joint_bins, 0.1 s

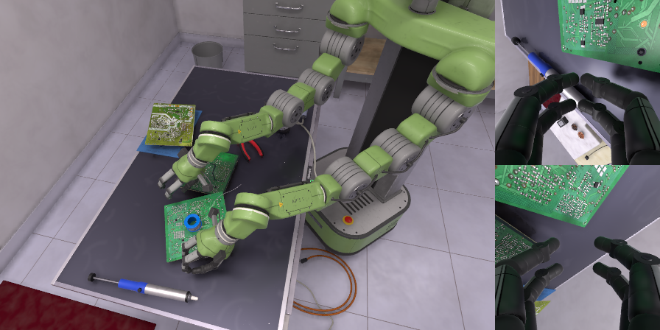R joints -16 54 28 32 122 107 144, 785 -97 88, 50 -28 -82, 85 31 42, 40, tips 19 -28 147, 18 28 147, -18 28 147, -18 -28 147. L joints -1 52 20 40 36 -88 7, 836 136 65, 61 -19 -77, -71 28 -64, 1, tips 18 10 144, 18 -6 144, -18 -9 144, -18 8 144. Torso joints 328. Camera 856 473 818, -32 -56 -77, -86 52 -2

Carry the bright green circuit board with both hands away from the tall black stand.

128 128 128 128 128 128 128 82 128 128 128 128 128 128 128 128 128 128 128 128 128 128 128 128 128 128 128 0 128 120 124 128 139 121 128 139 121 128 117 121 128
